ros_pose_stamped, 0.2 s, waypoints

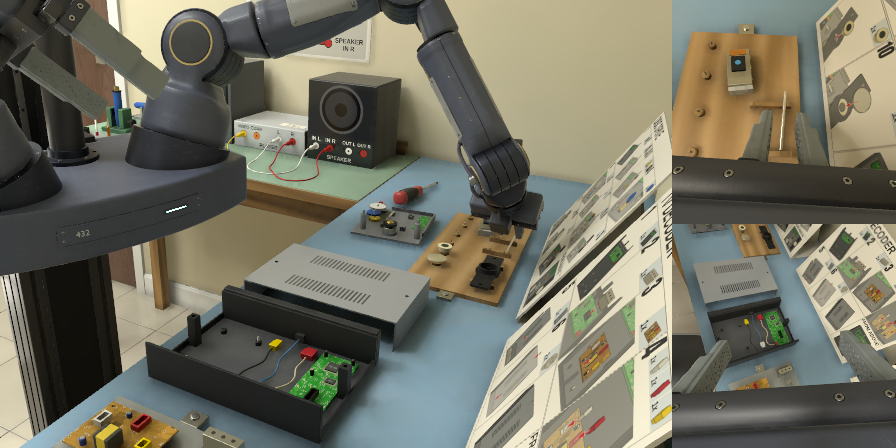R 415 -130 363, 24 70 -67, 95 -3 30, 110. L 461 572 55, -16 69 -70, 97 23 0, 22. Base. Camera 883 -364 454, -62 68 -38, 73 69 4
right_pose: {position: {x: 0.4154, y: -0.1301, z: 0.3632}, orientation: {x: -0.614, y: -0.677, z: -0.372, w: 0.162}}
right_gripper: {position: 0.1100}
left_pose: {position: {x: 0.4608, y: 0.5721, z: 0.0547}, orientation: {x: -0.573, y: -0.723, z: -0.239, w: 0.302}}
left_gripper: {position: 0.0223}
base: {forward: 0.0000, left: 0.0000, turn_left: 0.000}

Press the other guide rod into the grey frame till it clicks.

right_pose: {position: {x: 0.4154, y: -0.1302, z: 0.3632}, orientation: {x: -0.614, y: -0.677, z: -0.372, w: 0.162}}
left_pose: {position: {x: 0.4601, y: 0.5747, z: 0.0507}, orientation: {x: -0.573, y: -0.723, z: -0.239, w: 0.302}}
